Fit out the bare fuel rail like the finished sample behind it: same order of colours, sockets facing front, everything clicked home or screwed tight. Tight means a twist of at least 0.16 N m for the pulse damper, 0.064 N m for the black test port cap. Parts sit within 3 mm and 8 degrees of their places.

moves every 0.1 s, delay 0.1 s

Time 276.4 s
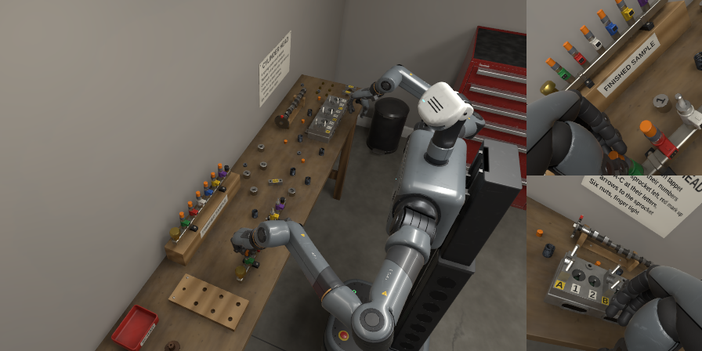C545 R603760609500600500429500571036t517521623i526573625m506573624r487540566e696736553 L483772435500600501582500443006t516465623i524445624m506442624r486457557e559723349

Lt500501500i500499500r500501500
L501500500t500501500i500498500m500498500
L501498500t500502500i500497500m500497500
L500495500t500505500i501492500m500494500r500500502
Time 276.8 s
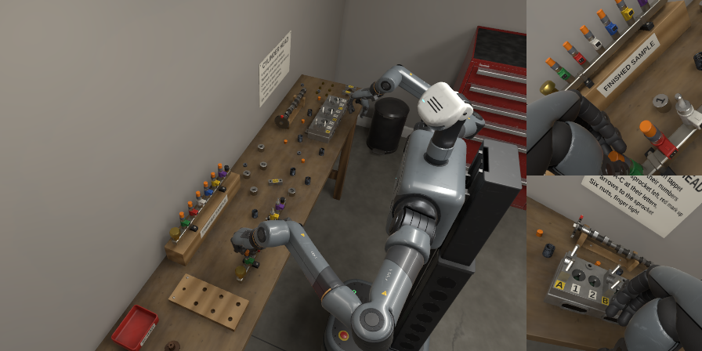C545 R603760609500600500429500571036t517521623i526573625m506573624r487540566e696736553 L484772435500600500582500443010t516467624i524443624m506440624r487458557e559723349

L498492500499500500500t500510500i501487500m500488500r500501505
L492490502498500498500t500512500i501486500m500487500r500501505
L486490505497500496500m500492501r500501506
L480494509496500495500t501505500r500501505
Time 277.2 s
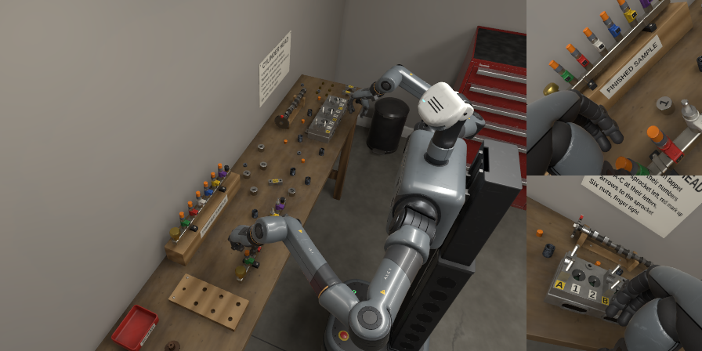C545 R603760609500600500429500571036t517521623i526573625m506573624r487540566e696736553 L481768436503600498582496443036t516479624i526427624m506426624r487459563e555723351

L478500510496500495500
L486506507497500496500r500500502
L496510502
L501512500
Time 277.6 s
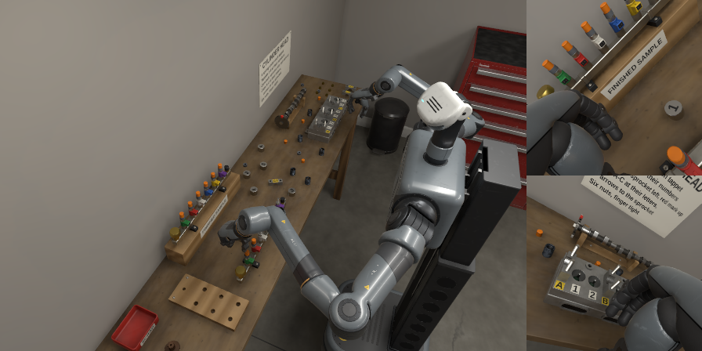C545 R603760609500600500429500571036t517521623i526573625m506573624r487540566e696736553 L475769440509599494581489443040t517481624i526426624m506425625r487460566e548727358

L502516499
L501520498
L500522498
hold
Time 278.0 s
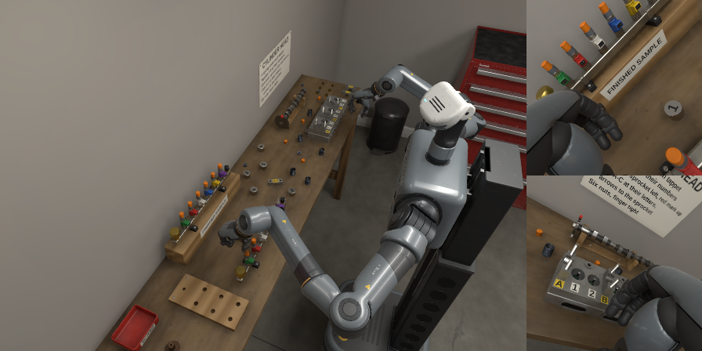C545 R604760609500600500429500571036t517521623i526573625m506573624r487540566e696736553 L475769440508599493581489443040t516482623i526426624m506425625r487460567e547728358

L501522497
Lt502498501
hold
R494499499t500498500i500502500m500502500 L501519496t503499501i500499500m500499499
R481495496500499499500 L501504496
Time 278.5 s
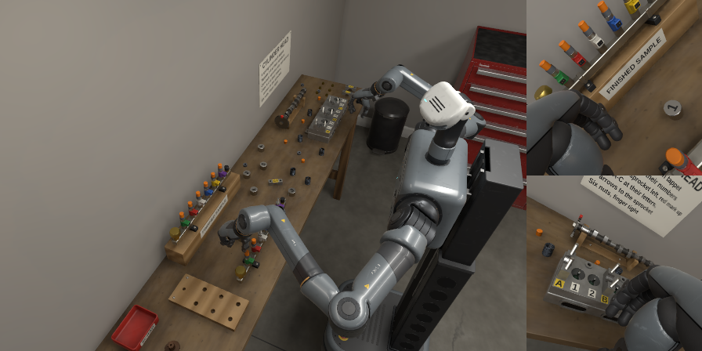C545 R604760609500600500429500571036t517521623i526573625m506573624r487540566e696736553 L475769440509599493581488443040t515482623i526426624m506425625r487460567e546729359

R467493493500498499500 L499487493502499501500t503500502m500499500
R455499489500497500500 L492474481503497503500
R451507486500497501500 L489470466502496504500t499501500
R451511483500496501500 L487481455502494504500
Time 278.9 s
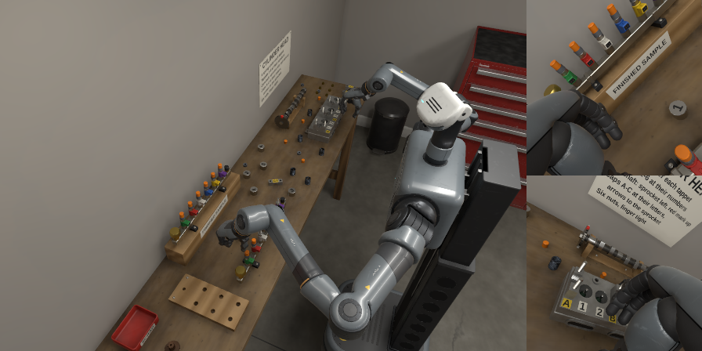C545 R591759607501600500428501569040t517519623i526575625m506575624r487540566e690733562 L473764436509599494582489444041t518482625i526425624m506424625r487460567e548725356

R451513479500496500500 L484493449502494504500e522476483
R453521478500496500500 L482500446502494504500
R456529478500496501500 L481500447501494504500
R459533479500497501500 L484500453501494503500
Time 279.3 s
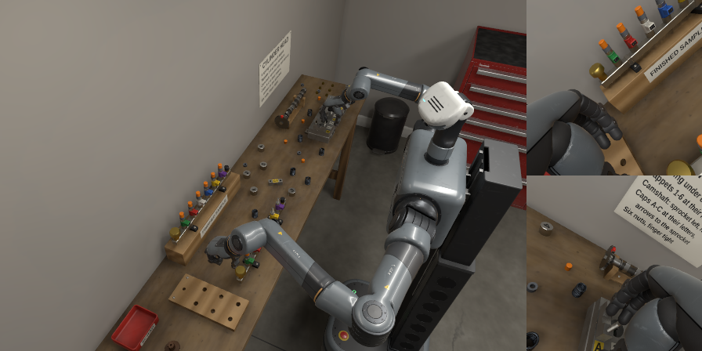C545 R570765599501600500424501565040t517519623i526575625m506575624r487540566e677726574 L466759415503600498587496452041t517482624i526425624m506424625r487460567e558715349

R460534480500496501500e462502516 L487499461501495502500
R460534480500496501500e461519511 L493500476501497501500
R460533480500496501500e462530506
R466531481500496501500e468532501
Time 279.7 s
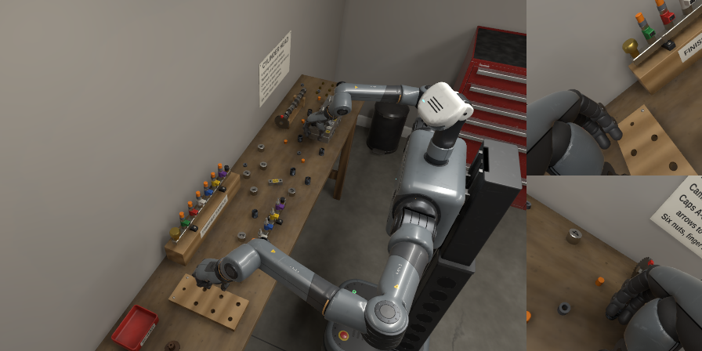C545 R553779591501600500421501561040t517519623i526575625m506575624r487540566e661727581 L461759399500600500591500458041t517482624i526425624m506424625r487460567e562711346

R476527486500497501500
R487516492 L500499500
hold
hold
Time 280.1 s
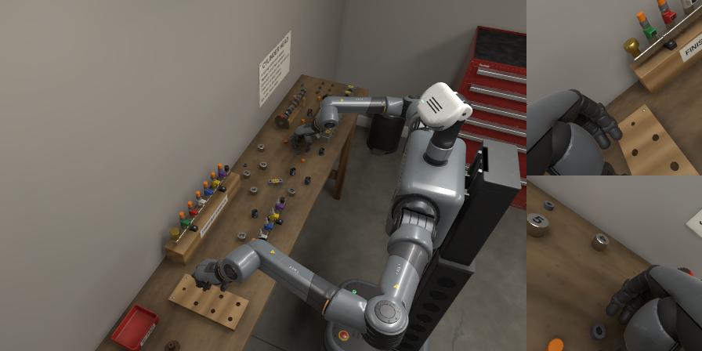C545 R541790586500600500418500558040t517519623i526575625m506575624r487540566e650737582 L460759399500600500591500458041t517482624i526425624m506424625r487460567e562711346

hold
R496502500
R492503500
R494502499
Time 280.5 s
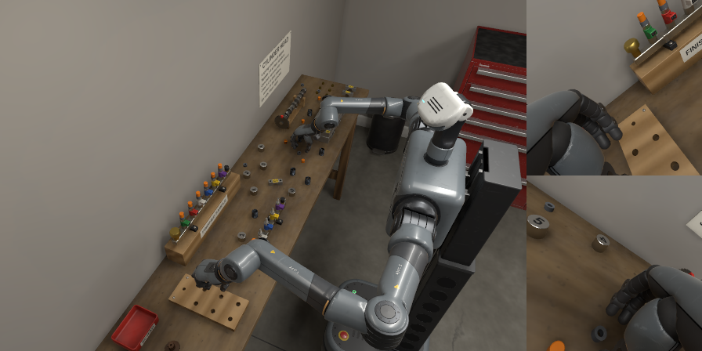C545 R541791586500600500418500558040t517519623i526575625m506575624r487540566e650738582 L460759399500600500591500458041t517482624i526425624m506424625r487460567e562711346

hold
hold
hold
hold
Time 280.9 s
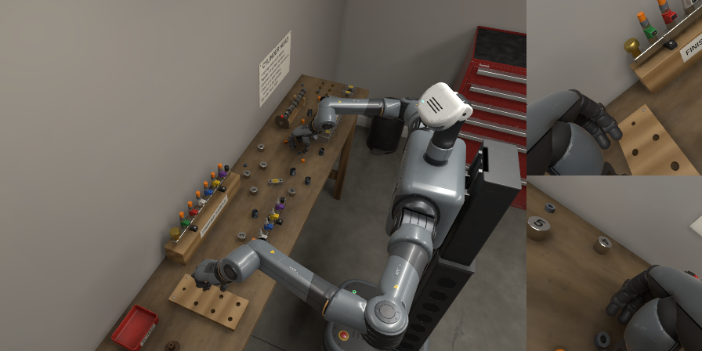C545 R539791586500600500418500558040t517519623i526575625m506575624r487540566e648739582 L460759399500600500591500458041t517482624i526425624m506424625r487460567e562711346

R500508501t500503500i500497500m500497500
R500514502t500505500i500495500m500495500
R500514501t500505500i500495500m500495500
R500509500t500504500i500495500m500495500
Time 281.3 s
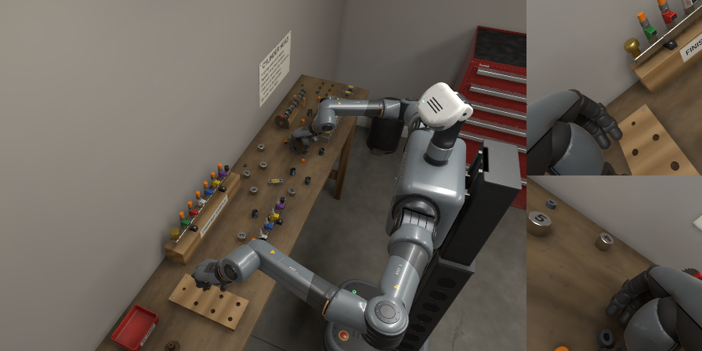C545 R539794586500600500418500558035t517521623i526572625m506573624r487540566e648740581 L460759399500600500591500458041t517482624i526425624m506424625r487460567e562711346

R500504500t500504500i500495500m500495500
Ri500495500m500495500
Rt500504500i499494500m500495500
Rt500505500i499494500m500495500 L500500501
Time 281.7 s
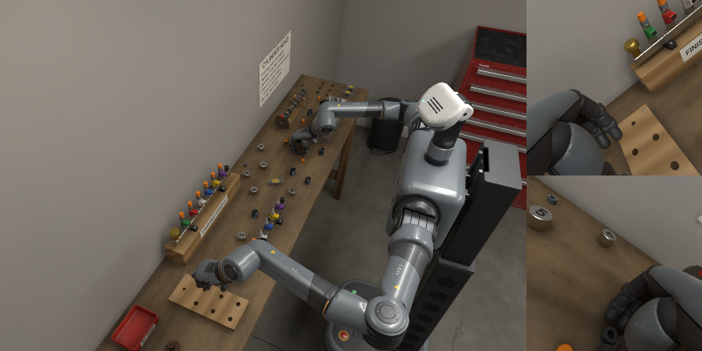C545 R539796586500600500418500558024t516525624i525566625m506566624r487540566e648740581 L460759398500600500591500458041t517482624i526425624m506424625r487460567e562711346

Ri499494500m500495500
Rt500505500i499494500m500495500
Rt500506500i499494500m500495500
Rt500506500i499493500m500495500
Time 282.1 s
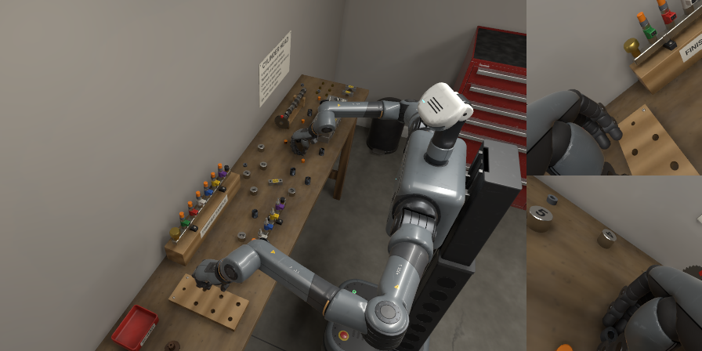C545 R539796586500600500418500558014t516529624i525559625m506559625r487540566e648740581 L461759399500600500591500458041t517482624i526425624m506424625r487460567e562711346

Rt501502499i500498499m500495500
Rt501508498i500496498m500498499
Rt502516496i499493497m500496497r500500498
Rt502523493i499490496m500493496r500500497
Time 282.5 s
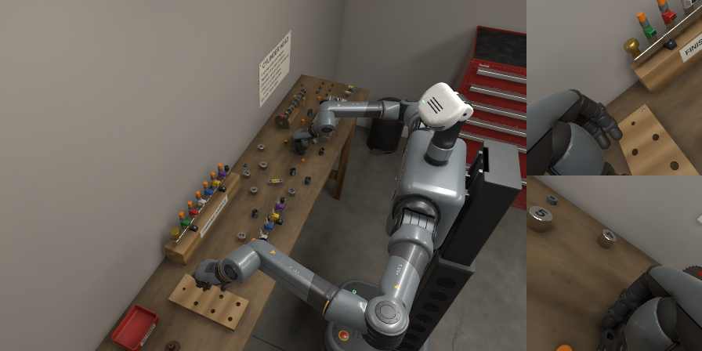C545 R539796586500600500418500558011t516528624i524556625m506556625r487540566e648740581 L460759399500600500591500458041t517482624i526425624m506424625r487460567e562711346

Rt502523492i499489496m500492496r500500497
Ri499488496m500491496r500500497
R500499500r500500497
R500484499r500500497
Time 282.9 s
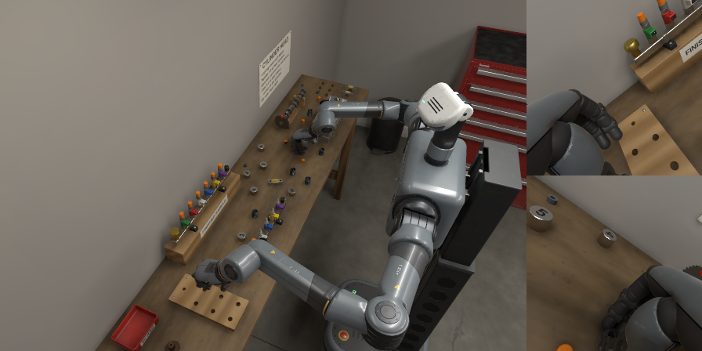C545 R539796586500600500418500558008t516532624i524556625m506557625r487540562e648740581 L460759399500600500591500458041t517482624i526425624m506424625r487460567e562711346

R499467496
R494462483500497500500t502520493i499487495m500490495r500501497e493491504
R490467467500495500500e486499502
R486476456500495500500e479505500
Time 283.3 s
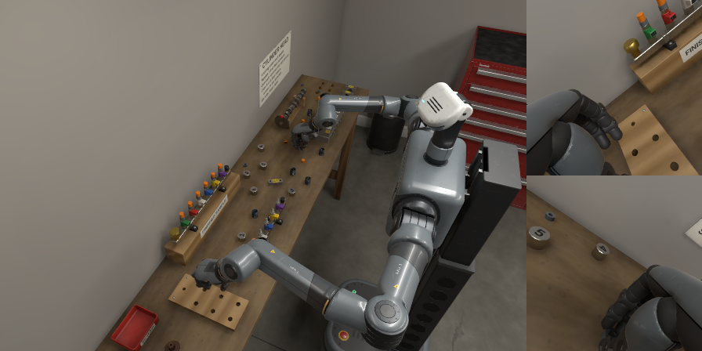C545 R538785583500600500417500556008t516532623i524556625m506557625r487541559e647737582 L460759399500600500591500458041t517482624i526425624m506424625r487460567e562711346

R484485451500495500500r500501498e473509498
R483489449500494500500e470511497
R484489449500494500500e465512494
R484489449500494500500e463511492
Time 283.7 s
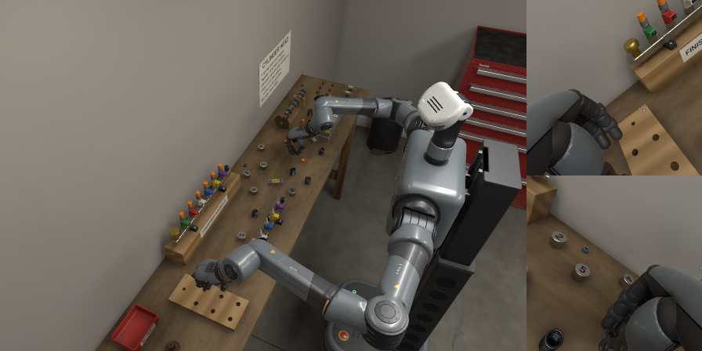C545 R531777563499600500413500550008t516532623i524556625m506557625r487542557e636740582 L460759399500600500591500458041t517482624i526425624m506424625r487460567e562711346

R484489448500494500500e461510490
R484489448500494500500e459509487
R484489449500494500500e459507485
R484489450500494500500e459505482
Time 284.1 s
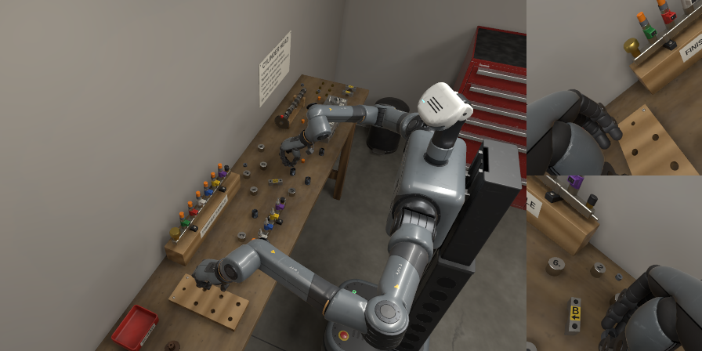C545 R522772538500600500409500541008t516532623i524556625m506557625r487542556e614745576 L460759399500600500591500458041t517482624i526425624m506424625r487460567e562711346

R484489450500495500500e459503479
R484489449500495500500e459501477
R484489448499494500500e459492478
R484489449500494500500e460485479
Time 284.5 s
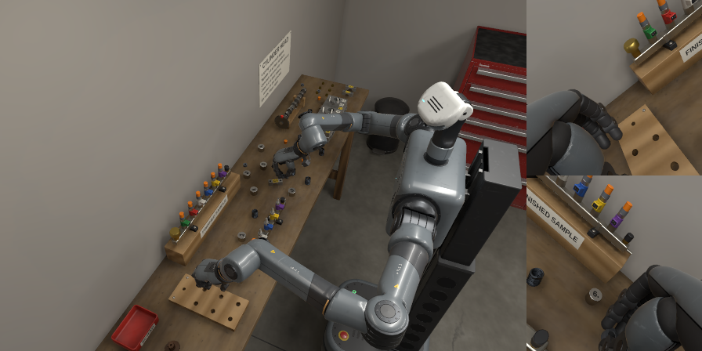C545 R516768518500600500406500535008t516532623i524556625m506557625r487542556e600746569 L460759399500600500591500458041t517482624i526425624m506424625r487460567e562711346

R484490450500495501500e462480478
R484494449500495501500e464481475
R484497449500494500500e468488470
R484500448500494500500e472495465
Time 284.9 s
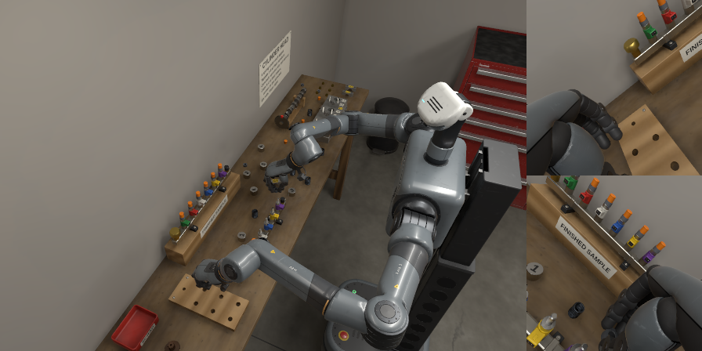C545 R507764493500600500403500526008t516532623i524556625m506557625r487542556e580737556 L460759399500600500591500458041t517482624i526425624m506424625r487460567e562711346

R484502450500495501500e475490466
R487505458499496501500e480486473
R490507469499497501500
R495506484
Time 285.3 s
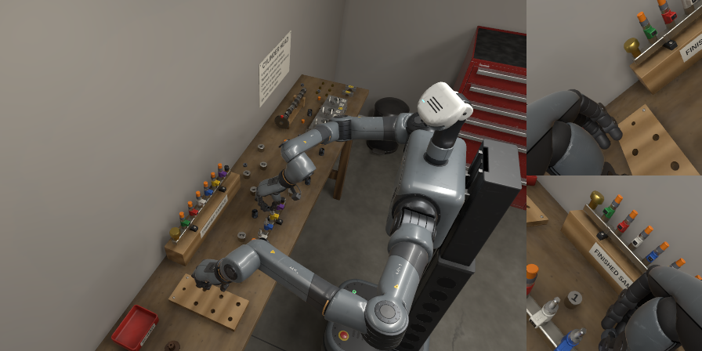C545 R500765475500600500402500519008t516532623i524556625m506557625r487542556e571733545 L460759399500600500591500458041t517482624i526425624m506424625r487460567e562711346

hold
hold
hold
hold
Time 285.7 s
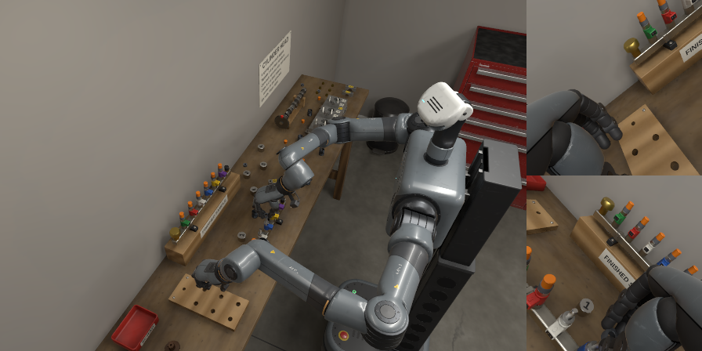C545 R499767471499600500402499518008t516532623i524556625m506557625r487542556e570733542 L460759399500600500591500458041t517482624i526425624m506424625r487460567e562711346

hold
R500501500
R501503501500500499500
R502505501
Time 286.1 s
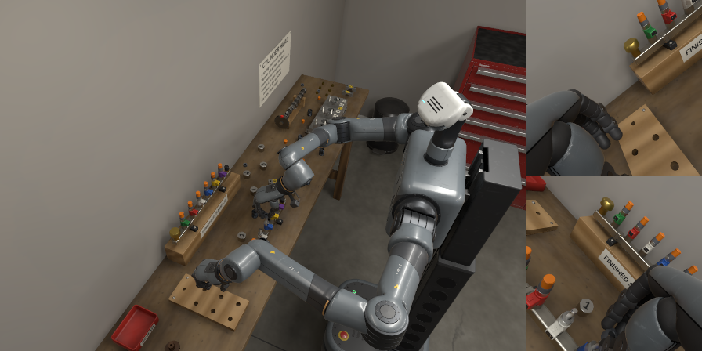C545 R499767471499600500402499518008t516532623i524556625m506557625r487542556e570733542 L460759399500600500591500458041t517482624i526425624m506424625r487460567e562711346

R502506501
R501506501
R500506500
R500505500
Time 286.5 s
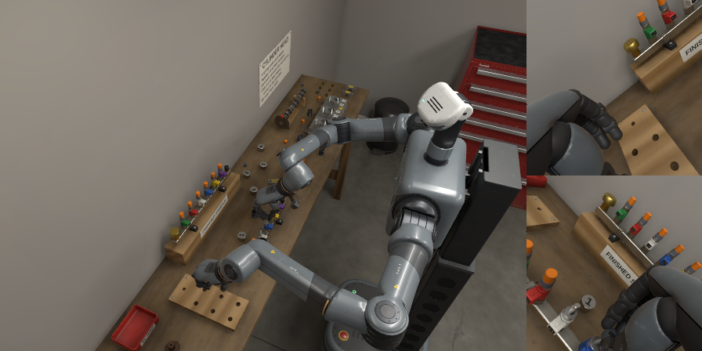C545 R500769471500600500402500518008t516532623i524556625m506557625r487542556e570734543 L460759399500600500591500458041t517482624i526425624m506424625r487460567e562711346

R500505500
R500506500
R501506500
R501505500
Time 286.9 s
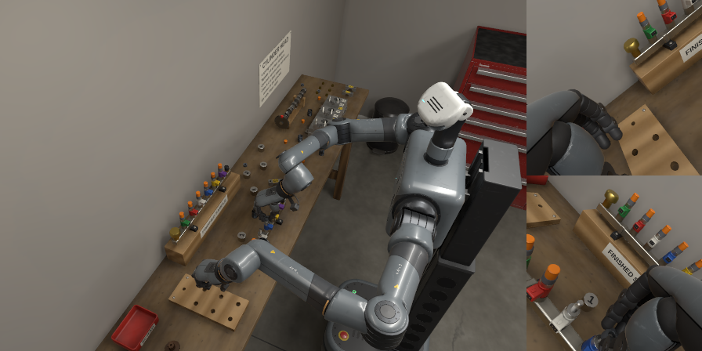C545 R499772471500600500402500518008t516532623i524556625m506557625r487542556e571735543 L460759399500600500591500458041t517482624i526425624m506424625r487460567e562711346

R500505501
R500506501
R500506500
R500506500
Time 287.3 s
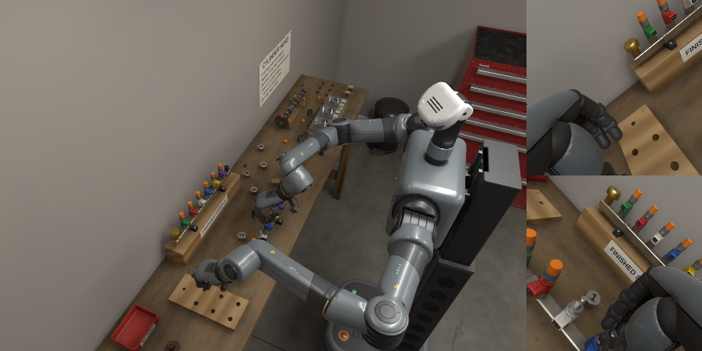C545 R500774471500600499402500518008t516532623i524556625m506557625r487542556e571736543 L460759399500600500591500458041t517482624i526425624m506424625r487460567e562711346

R501506500t502519494r500501500
R501506500
R500499500
hold
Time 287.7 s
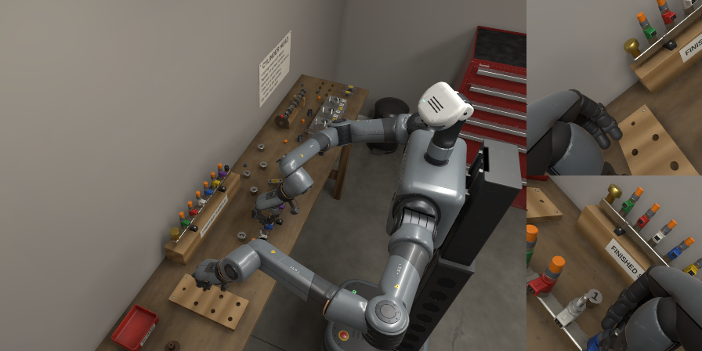C545 R500775471500600499402500518008t516531624i524556625m506557624r486543556e571736543 L461759399500600500591500458041t517482624i526425624m506424625r487460567e562711346

hold
hold
hold
hold
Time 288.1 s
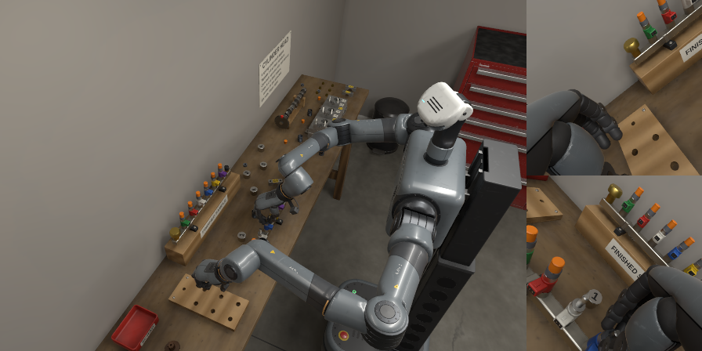C545 R499775471500600500402500518008t516531624i524555625m506556624r486543556e571736543 L460759399500600500591500458041t517482624i526425624m506424625r487460567e562711346

Rt501511498i500494498m500495498
R501499501t500501500i500500501m500499500
Rt500499500i500501500m500501500
R500499500t500499499i500501499m500502499
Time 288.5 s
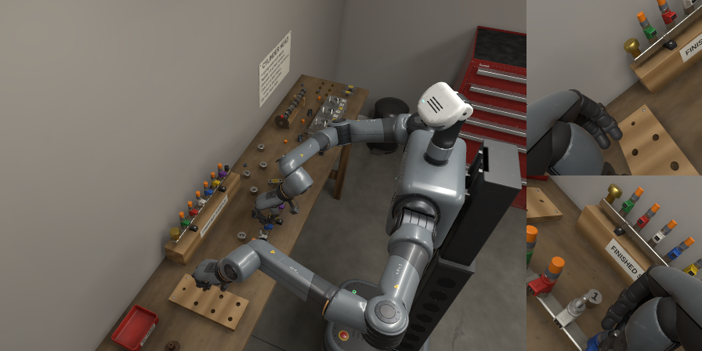C545 R500775471500600500402500518010t516530624i524557626m506557625r486543556e571736543 L460759399500600500591500458041t517482624i526425624m506424625r487460567e562711346

R500498500t500498499i500501499m500502499
R500494501t500498500i500502500m500503500
R500482505500501500500t500493500i501512499m500509500r500499504
R498472512499503501500t501495500i501512499m500509500r500499505
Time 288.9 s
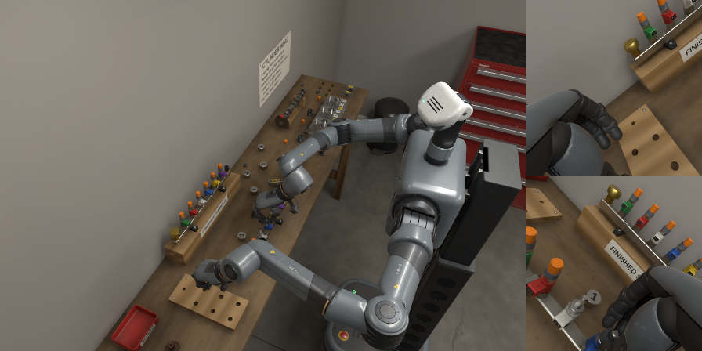C545 R499774471500600500402500518015t516528624i525559625m506560624r486543556e571735543 L460759399500600500591500458041t517482624i526425624m506424625r487460567e562711346

R494476528498508502500t501498500i501508500r500499505e505494515
R491486545496513503500r500499505e513501524
R490498552495516504500t500501500r500499505e517505527
R489506554495516504500r500499504e519505527
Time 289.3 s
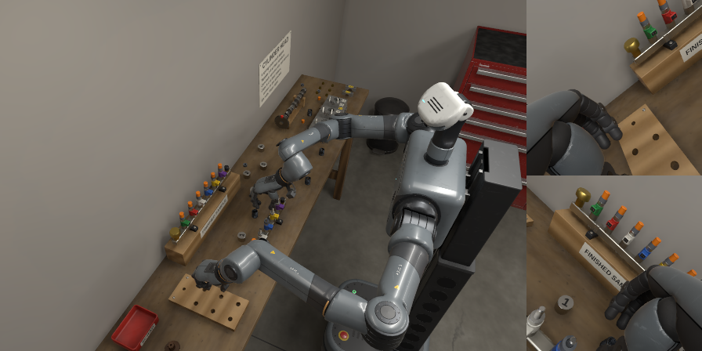C545 R497765483497600497404498529029t517524624i526570625m506569624r487541563e574733550 L460759398500600500591500458041t517482624i526425624m506424625r487460567e562711346

R489511554495516504500e520507524
R489511553495516504500e520508521
R490512552496516504500e519508518
R490511552496516504500e518506516
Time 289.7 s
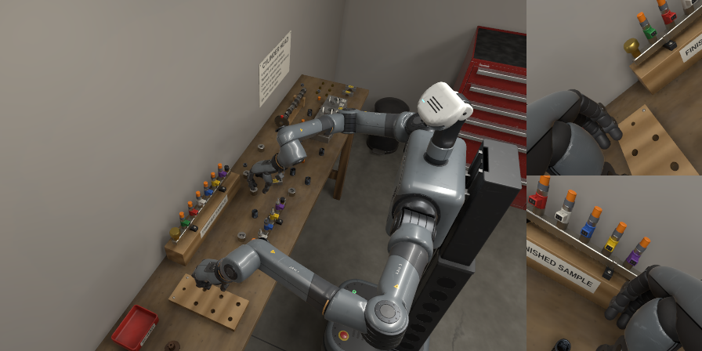C545 R493768506489599491415496552028t517524624i526569625m506569624r487540567e583736560 L460759399500600500591500458041t517482624i526425624m506424625r487460567e562711346

R489512553495516504500e517505514
R489512554495516504500e516505512
R490512553495516504500e514505509
R490511553496517504500e512505507
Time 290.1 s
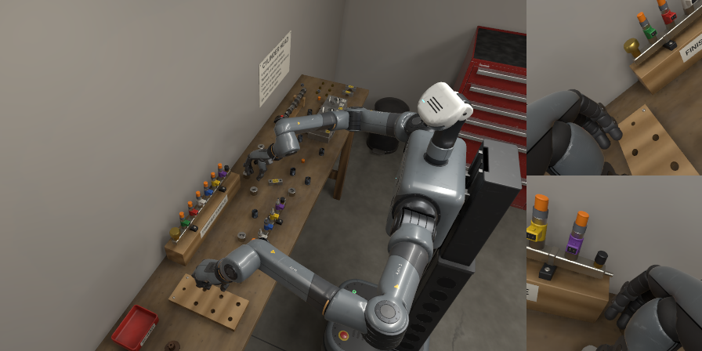C545 R489773529481597488430495571028t517524624i526569625m506569624r487540567e590738566 L460759399500600500591500458041t517482624i526425624m506424625r487460567e562711346

R490511552496516504500
R489512552495516504500e507497507
R489515551495516504500e503493506
R490517548496516504500
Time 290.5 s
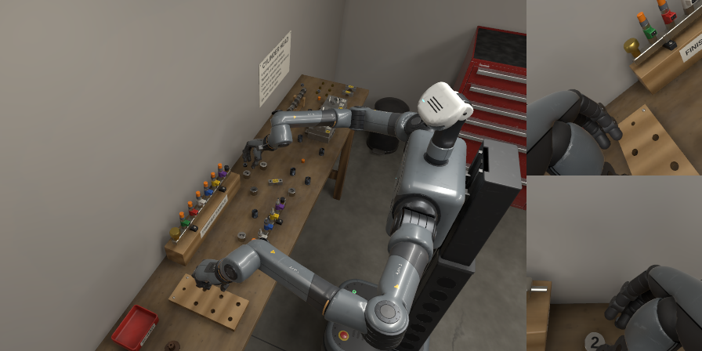C545 R485779552472595486450497586028t517524624i526569625m506569624r487540567e595739569 L460759399500600500591500458041t517482624i526425624m506424625r487460567e562711346

R493523535497512503500
R497525520498507502500e499500499
R499518508e499497500
R500505502501501501500e499497501
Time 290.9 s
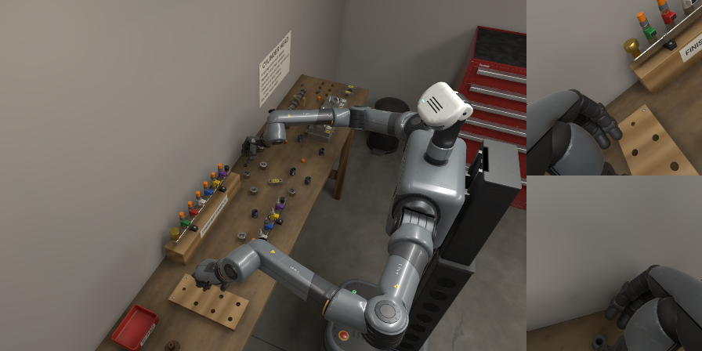C545 R482788568466593487466500594028t517524624i526569625m506569624r487540567e595738570 L460759399500600500591500458041t517482624i526425624m506424625r487460567e562711346

hold
hold
hold
hold
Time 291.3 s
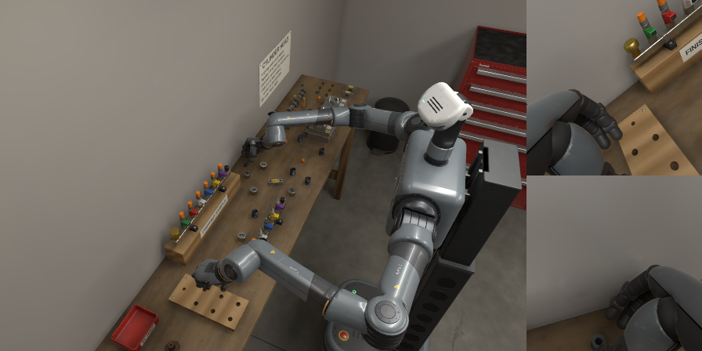C545 R482789569465593488466499594028t517524624i526569625m506569624r487540567e594738570 L460759399500600500591500458041t517482624i526425624m506424625r487460567e562711346

R492502504t500506500i499493500m500495501
R486503507t500511500m500490501
R489502505t500508500i499493499m500493500
Rt500505500i499494499m500494499
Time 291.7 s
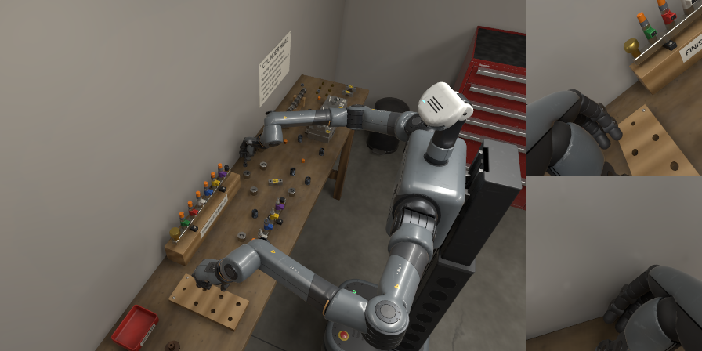C545 R478791571465593488466500594013t517533624i525563625m506561625r487540567e591737568 L460759399500600500591500458041t517482624i526425624m506424625r487460567e562711346

Rt500502499i500497499m500498499
Rt501507498i500495499m500495499r500500498
Rt500501500i500500501m500499500r500499500
Rt501507498i500497499m500497498r500500499
